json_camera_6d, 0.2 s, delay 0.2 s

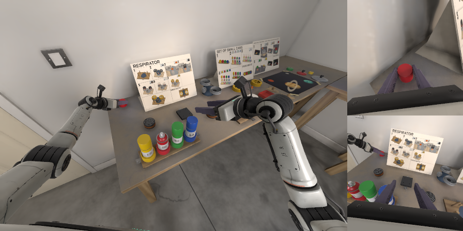R 139 -40 527, -46 -8 89, 83 -40 39, 64. L -359 -98 811, 21 -16 96, 97 17 -19, 50. Base. Head 6 45. Camera 532, 0 -71 -71
{"right": {"position": [0.139, -0.040, 0.527], "rotation": [-0.320, -0.914, -0.248, 0.830, -0.397, 0.392], "gripper": 0.064}, "left": {"position": [-0.359, -0.098, 0.811], "rotation": [0.139, -0.972, -0.189, 0.967, 0.174, -0.185], "gripper": 0.050}, "base": [0.000, 0.000, 0.000], "head": [0.102, 0.783]}

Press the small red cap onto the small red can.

{"right": {"position": [0.139, -0.040, 0.527], "rotation": [-0.320, -0.914, -0.248, 0.830, -0.397, 0.393], "gripper": 0.064}, "left": {"position": [-0.356, -0.100, 0.803], "rotation": [0.146, -0.971, -0.190, 0.964, 0.183, -0.193], "gripper": 0.045}, "base": [0.000, 0.000, 0.000], "head": [0.101, 0.782]}
